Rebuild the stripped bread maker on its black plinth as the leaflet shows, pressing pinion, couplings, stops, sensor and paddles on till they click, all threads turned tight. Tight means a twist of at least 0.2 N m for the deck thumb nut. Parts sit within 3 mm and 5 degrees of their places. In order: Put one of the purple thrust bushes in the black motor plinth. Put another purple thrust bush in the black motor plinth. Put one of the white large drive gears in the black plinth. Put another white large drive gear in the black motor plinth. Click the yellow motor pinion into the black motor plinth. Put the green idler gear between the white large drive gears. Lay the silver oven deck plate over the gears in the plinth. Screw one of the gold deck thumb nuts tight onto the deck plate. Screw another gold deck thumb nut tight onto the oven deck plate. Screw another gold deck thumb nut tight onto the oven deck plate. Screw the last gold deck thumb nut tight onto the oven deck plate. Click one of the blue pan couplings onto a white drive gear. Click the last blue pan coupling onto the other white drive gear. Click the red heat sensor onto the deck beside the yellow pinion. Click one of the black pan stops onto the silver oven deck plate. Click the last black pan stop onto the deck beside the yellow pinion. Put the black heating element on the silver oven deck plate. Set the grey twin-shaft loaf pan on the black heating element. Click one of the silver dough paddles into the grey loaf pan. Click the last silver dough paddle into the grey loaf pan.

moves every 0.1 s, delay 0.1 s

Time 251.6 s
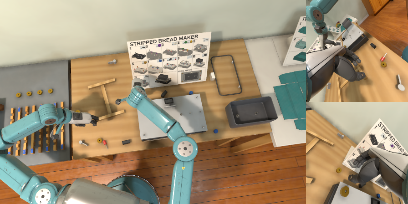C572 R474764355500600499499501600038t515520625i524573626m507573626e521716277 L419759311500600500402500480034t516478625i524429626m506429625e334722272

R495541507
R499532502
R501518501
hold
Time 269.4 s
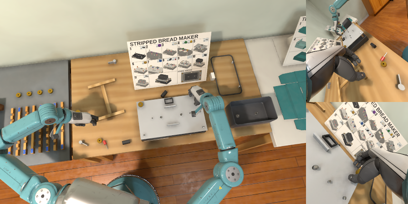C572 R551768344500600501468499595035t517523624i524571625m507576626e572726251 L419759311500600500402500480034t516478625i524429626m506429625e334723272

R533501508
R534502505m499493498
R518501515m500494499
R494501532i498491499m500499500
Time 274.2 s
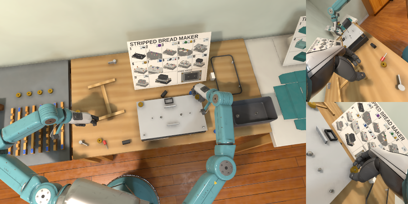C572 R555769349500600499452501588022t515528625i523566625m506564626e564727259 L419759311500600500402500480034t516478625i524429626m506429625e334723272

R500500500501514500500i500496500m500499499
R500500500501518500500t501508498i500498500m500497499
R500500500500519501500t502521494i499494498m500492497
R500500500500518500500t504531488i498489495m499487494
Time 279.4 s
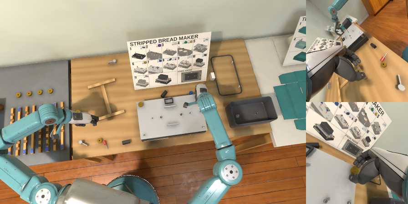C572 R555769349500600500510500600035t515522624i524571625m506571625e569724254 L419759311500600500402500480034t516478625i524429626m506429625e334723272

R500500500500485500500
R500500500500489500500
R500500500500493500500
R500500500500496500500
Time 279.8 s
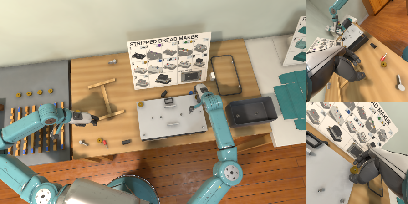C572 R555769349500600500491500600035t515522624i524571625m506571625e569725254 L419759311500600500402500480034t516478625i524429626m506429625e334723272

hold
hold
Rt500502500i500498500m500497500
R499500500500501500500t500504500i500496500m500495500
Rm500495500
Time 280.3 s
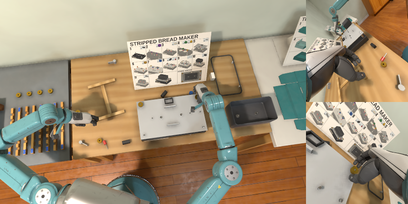C572 R555769349500600500489500599032t515523624i524570625m506570625e569725254 L419759311500600500402500480034t516478625i524429626m506429625e334723272

Rt500504500i500496500m500495500
Rt500503500i500496500m500495500
R500500500500501500500t500503500i500496500m500495500
R500500500500507500500t500501500i500496500m500495500
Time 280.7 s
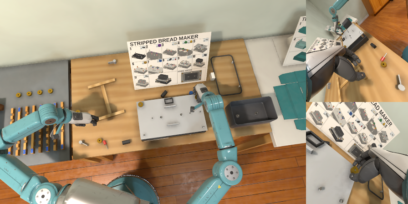C572 R555769349500600500489500599023t515527624i524565625m506564625e569725254 L419759311500600500402500480034t516478625i524429626m506429625e334723272

R500500500500514500500t500498500i500496500m500500499
R500500500500518500500i500496500m500500499
R500500500500519500500i500496500e499493501
R501500499500519500500t501511498i499496499m500493498
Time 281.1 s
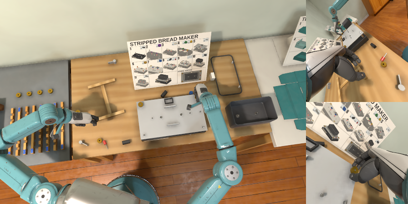C572 R555769349500600500510500600022t515525624i524561625m506563625e569723254 L418759311500600500402500480034t516478625i524429626m506429625e334723272

R501500499500519500500t502523494i498492497m499488496
R501500499500519500500t503530489i497487495m499484493
R501500500500519499500m499483492
R501500500499519499500t505528489i497486495m499482492
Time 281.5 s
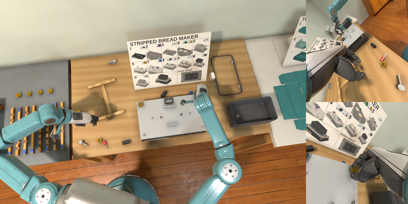C572 R554769349500600500536500593016t513530624i524559625m506563626e567722256 L418759311500600500402500480034t516478625i524429626m506429625e334723272

R501500499499519500500i497487495m499481492
R502500499500519500500
R502500499500519500500t509528489
R502500499499519500500e488495508
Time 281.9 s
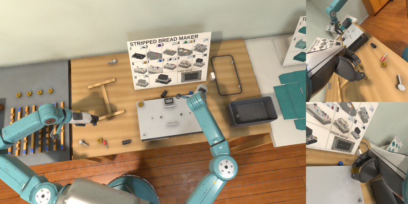C572 R554769349500600501560500580015t509531623i524558625m508563626e563721260 L418760311500600500402500480034t516478625i524429626m506429625e334723272

R502500498499519500500
R502500498500520500500t513528489m497480490
R502500498500519500500
R502500498499512500500t515528489i497489495m497479490
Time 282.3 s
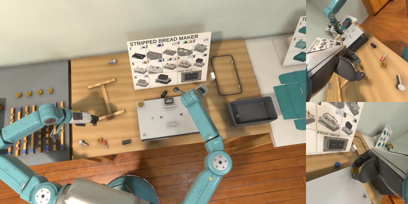C572 R554769349500600501579500562015t508531623i524558625m509564626e558720264 L418760311500600500402500480034t516478625i524429626m506429625e334723272

hold
R502500497499502500500t516529489m496479490
R501500497
hold
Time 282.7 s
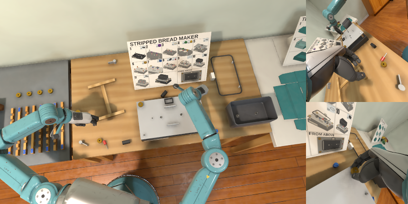C572 R555769349500600500583500556015t511530624i524560625m507560625e557720264 L419759311500600500402500480034t516478625i524429626m506429625e334723273

Rt513529488i497485494m500486493
Ri497483494m501490495
hold
hold
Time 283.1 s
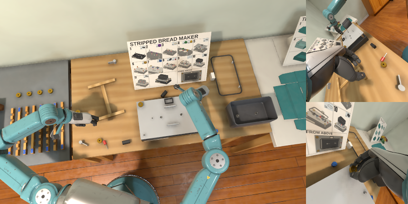C572 R556769348500600500583500555014t515531624i524562626m506557624e557720264 L419759311500600500402500480034t516478625i524429626m506429625e334723272

R500500501500500500500
hold
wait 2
R500500500
hold
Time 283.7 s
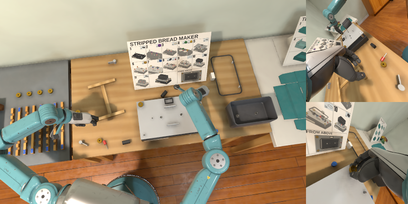C572 R556769348501600500583500556014t515531624i524562626m506556624e558720264 L418759311500600500402500480034t516478625i524429626m506429625e334723272

hold
Rt508528488i496481492m500493496
R500500500500500500500
hold
hold
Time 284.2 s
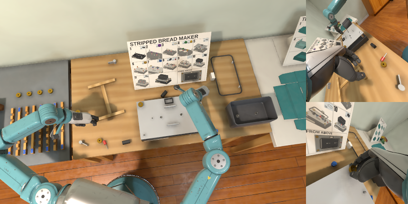C572 R556769348501600500583499556013t516531624i523563626m506555623e558720264 L418759311500600500402500480034t516478625i524429626m506429625e334723272

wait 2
R498500503500493501500t504516495i499488496m500496498
R497500504500486501500t500502500i500499500m500499500
R496500504500489501500t500499500i500501500m500501500
Rt499499500i499502500m500503500
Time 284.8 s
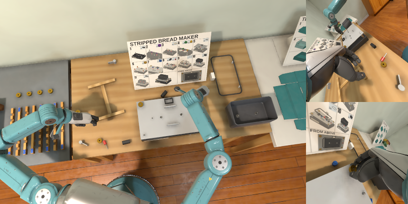C572 R556769348500600500576500565015t517529624i524564626m506554623e560721262 L419759311500600500402500480034t516478625i524429626m506429625e334723273

Rt500499499i499502499m500504500
R496500503501499500500t500498500i500503500m500505501
Rt500493500i500508500m501515502
Rt499493500i500506500m501519502
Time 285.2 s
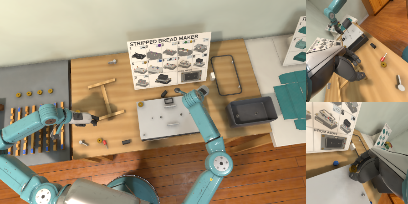C572 R555769348500600500575500566024t516526624i523568626m505561624e560721262 L419759311500600500402500480034t516478625i524429626m506429625e334723272

Rt499496501i500503500m502517502
R500500500t499499500m501505501
Rm500498501
hold
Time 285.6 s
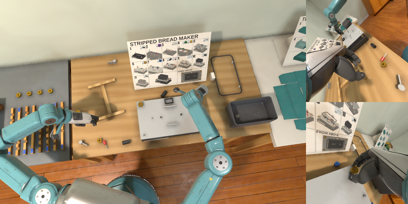C572 R555769349500600500575500566036t515522624i523572626m507574625e560721262 L419759311500600500402500480034t516478625i524429626m506429625e334723272

hold
hold
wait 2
R500500500500497500500
R500500500500494500500
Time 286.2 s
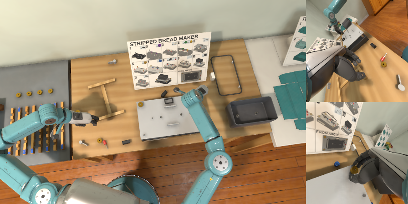C572 R555769349500600500574500568034t515522624i523571626m506571626e560721262 L418759311500600500402500480034t516478625i524429626m506429625e334723272

R500500500500490500500
R500500500500486500500
R500500500500483500500
R501500500500482500500
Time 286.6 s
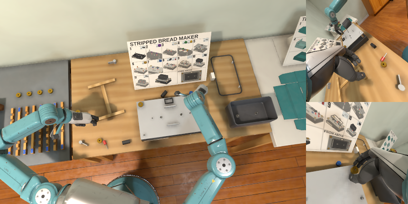C572 R555769349500600500560500580034t515522624i523571626m506571626e564722259 L419759311500600500402500480034t516478625i524429626m506429625e334723272

R500500500500482500500
R500500500500482500500
R500500500500482501500
R501500500500482501500e507499493
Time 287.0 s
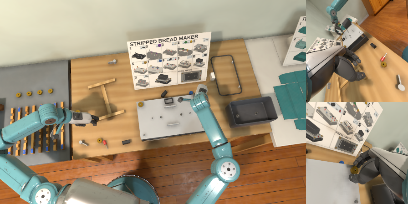C572 R555769349500600500536500593034t515522624i523571626m506571626e567723256 L418759311500600500402500480034t516478625i524429626m506429625e334723272

R501500500500482500500
R500499500500482500500
R499501499500481500500
R500500500500481500500
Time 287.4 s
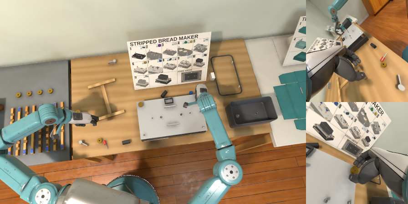C572 R555769349500600500510500600034t515522624i523571626m506571626e569723254 L418759311500600500402500480034t516478625i524429626m506429625e334722272

R501500500500482500500
R500500500500482500500
R500501500500482500500
R500500500500482500500
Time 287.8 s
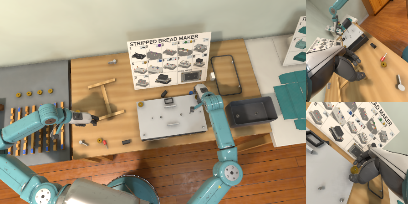C572 R555769349500600500483500599034t515522624i523571626m506571626e569725254 L419759311500600500402500480034t516478625i524429626m506429625e334722272

R500500499500482500500
R500500499500484500500
R500500500500488500500
R500500500500492500500
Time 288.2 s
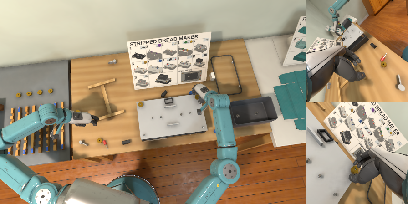C572 R555769349500600500462500592034t515522624i523571626m506571626e567727256 L419759311500600500402500480034t516478625i524429626m506429625e334722272

hold
hold
hold
R500500501499499500500t500504501i500494500m500494500
hold
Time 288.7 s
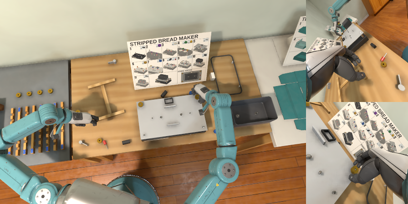C572 R555769348500600500459500591034t515522624i523571626m506571626e566727257 L419759311500600500402500480034t516478625i524429626m506429625e334722272

R500500500500500500500t500504500i500494500m500494500
Rt500506500i500494500m500494500
R501500500t500506500i500494500m500494500
R501500500500501500500t500505500i500494500m500499500
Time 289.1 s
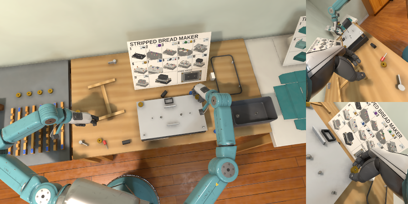C572 R555769349500600500458500591021t515528625i523564626m506564626e566727257 L419759311500600500402500480034t516478625i524429626m506429625e334722272

R501500500500507500500t500505498i500496499m500496498
R501501499500514500500t501517494i499492496m499490495
R501500500500517500500t503528489i498486494m499485493e508494493
R501500500500517500500t504530488i497485494m499483492
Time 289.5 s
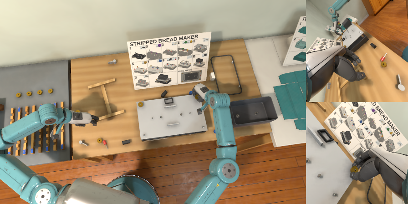C572 R555769349500600500470500595017t514530624i524561625m506563626e568726255 L418760311500600500402500480034t516478625i524429626m506429625e334723272

R501499500500518500500
R501499500500518500500
R501499500500518500500t507529488
R502499500500518500500t509529488
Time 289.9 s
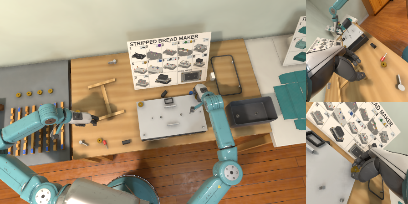C572 R554769349500600499495500600015t511531624i524560625m506563625e569724254 L418759311500600500402500480034t516478625i524429626m506429625e334723272

R502499500500518500500
R503499500500518499500
R503499500500518499500t514529488m499483492
R504499500500519500500e496493504
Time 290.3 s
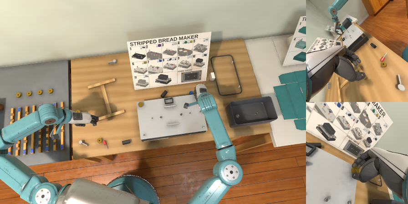C572 R554769349500600500519500598014t507532623i524558625m507563625e569723255 L418759311500600500402500480034t516478625i524429626m506429625e334723272

R504499499500519500500t517529488m498482492
R504499499500518499500
R502499499500512500500t518529488i497486495
Ri496482493m500489495
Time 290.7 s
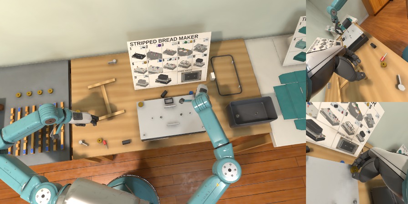C572 R556769348500600500542500591012t511532623i525562626m505557623e567721256 L419759311500600500402500480034t516478625i524429626m506429625e334723273

Ri496481492m501492496
hold
R498499501
Rt515529487i494480492
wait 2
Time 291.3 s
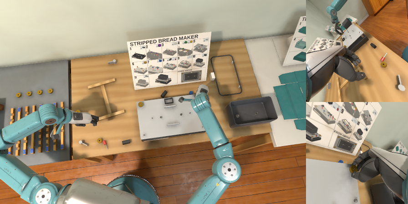C572 R556769348500600500544500590013t512532623i525563626m506557623e567721256 L419759311500600500402500480034t516478625i524429626m506429625e334723273

R500500500
R499500500t515529487m499493497
Rm500499500
Rm500503502
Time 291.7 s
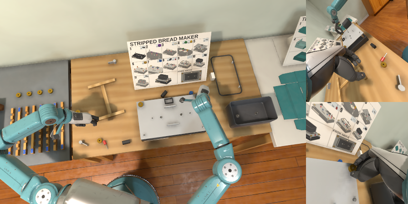C572 R557769348500600500545500589009t516533623i522563626m505551621e568721256 L419759311500600500402500480034t516478625i524429626m506429625e334723273

Rt510526489i499480493
R494500503500494500500t505512496i500491497m500501500
R493499504500486500500t500499500i499500500m500498499
R492499503500487501500t500499500i499501500m500499499
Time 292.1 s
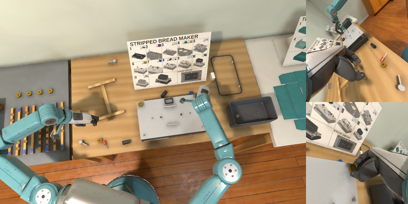C572 R557769348501600500537500593012t516531624i523564626m506552622e568721255 L419759311500600500402500480034t516478625i524429626m506429625e334723273

R493499503500493501500t500499500i499501500m500500499
Rt501499500i500502500m500502500
Rt501498500i500504500m500504500
Rt501492500i501510500m500517503
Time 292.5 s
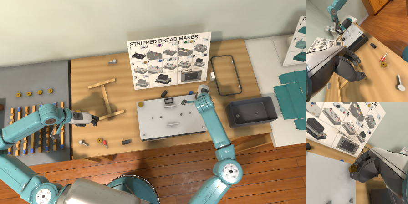C572 R557769348500600500532500595016t516529624i522566626m505553621e569722255 L419759311500600500402500480034t516478625i524429626m506429625e334723273

Rt500491500i501510499m501522503
Ri501504499m501520503
Rt499498501i501498500m501508502
Rt500501500m500499501
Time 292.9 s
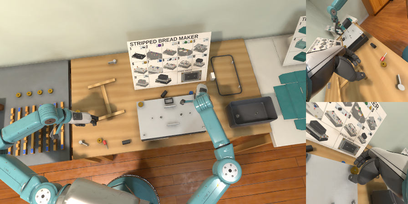C572 R555769349500600500531500595040t515520624i523574625m506576625e568722255 L418759311500600500402500480034t516478625i524429626m506429625e334723272

Rt500502500
Rt500499500i500501500m500499500
R500494499 L496500503500498500500
R500486499m500501500 L491500508500496500500
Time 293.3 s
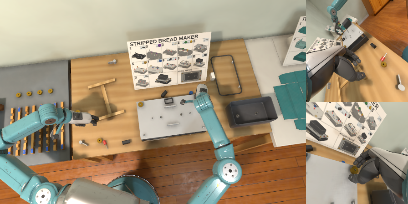C572 R555768349500600500531500595037t515521624i523573626m506573625e568721255 L418759311500600500402500479034t516478625i524429626m506429625e334723272

R499471499 L483500515500493500500
R496459499499499500500 L475500521500489500500
R484460494499497500500 L468500527500486500500
R469470487500494500500e500483498 L464500530500485500500
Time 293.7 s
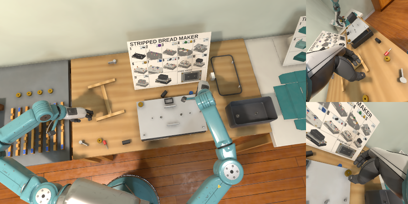C572 R552754348500600500530500596039t515520624i523573626m506574625e567715255 L408759320500600500406500465034t516478625i524429626m506429625e331723268

R458487482500492500500e502488496 L463500532500484500500
R452502479500491500500 L463500532500484500500
R449511478499490500500 L465500530500484501500
R449513479499490500500 L468500527500486501500
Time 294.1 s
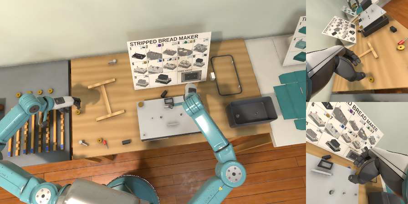C572 R533752339500600500517500599039t515520624i523573626m506574625e568713254 L393760333500600499417500445034t516478625i524429626m506429625e330722265

R449512479500490500500 L474499522501489500500
R449512478500490501500 L482500516501492500500
R450512478499490501500e491502509 L490500509
R449512479499490500500e487500512 L497500503
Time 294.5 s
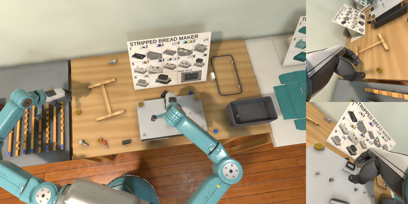C572 R511757330500600500503500600039t515520624i523573626m506574625e565715257 L385759340501600500424500435034t516478625i524429626m506429625e330723265

R449512479500490500500e485502513
R449512479500490500500e481503515
R450512478499490501500e480503515 L500500500500499500500
R450512479499490501500
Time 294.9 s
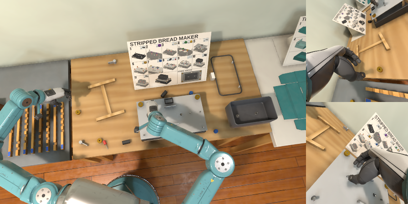C572 R490762322500600500488500599039t515520624i523573626m506574625e558716263 L385759340500600500424500435034t516478625i524429626m506429625e330723265

R450512479500490500500
R449512478500490500500
R449512478500490500500
R450512479500490500500e468504514
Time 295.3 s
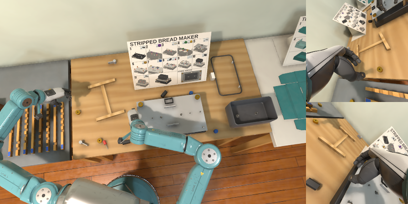C572 R468767313501600500474501596039t515520624i523573626m506574625e546718271 L385759340500600500424500434034t516478625i524429626m506429625e330723265

R450512479500490500500e465504513
R449511479500490501500e462505512
R449512478500490501500
R450512479500490500500
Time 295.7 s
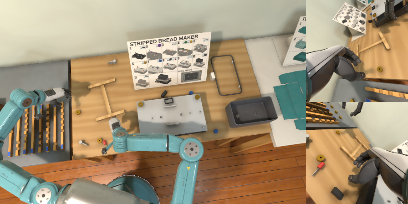C572 R446772304501600500460501592039t515520624i523573626m506574625e530720276 L385760340500600500424500434034t516478625i524429626m506429625e330723265

R451511479500490500500
R453511480500491501500e461517502
R465512485500493501500e471521500
R479513491500496500500
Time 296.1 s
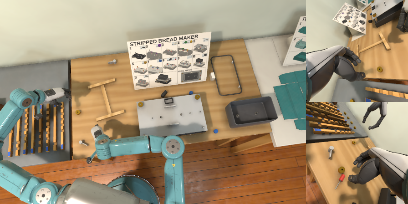C572 R428777296501600499449501586039t515520624i523573626m506574625e514727277 L385759340500600500424500434034t516478625i524429626m506429625e330723265

R491510496500498500500
hold
hold
hold
hold
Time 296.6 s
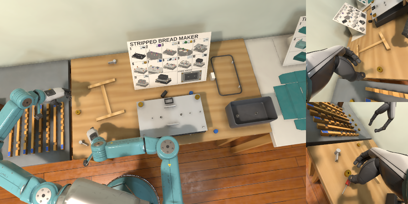C572 R425780295501600499447501585039t515520624i523573626m506574625e512729277 L385759340500600500424500434034t516478625i524429626m506429625e330723265

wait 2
R500508501e501512499
R501516501e502524497
R501522501501500501500e502531496
R501523500e502530495
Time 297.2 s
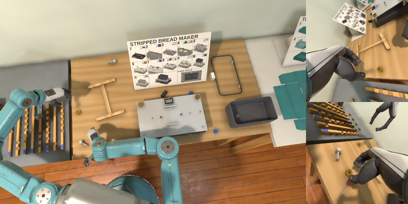C572 R425784296501600499447501585039t515520624i523573626m506574625e512737276 L385759340500600500424500434034t516478625i524429626m506429625e330723265

R500519500e501524495
R500511500e500516495
R500505500e500509497
hold
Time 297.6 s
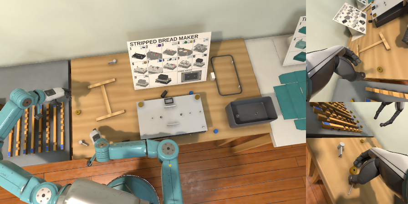C572 R426791295500600500447500585039t515520624i523573626m506574625e513744274 L385759340500600500424500434034t516478625i524429626m506429625e330723265

hold
hold
hold
Rt500505500i500494500m500495500
hold
